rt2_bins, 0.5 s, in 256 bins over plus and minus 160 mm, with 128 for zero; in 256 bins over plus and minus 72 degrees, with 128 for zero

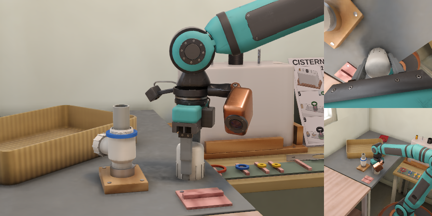R 404 -87 28, 0 0 -100, -48 -87 0, 56. Camera 662 829 326, -21 -96 -19, -98 21 0

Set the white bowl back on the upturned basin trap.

0 134 128 177 128 128 128 134
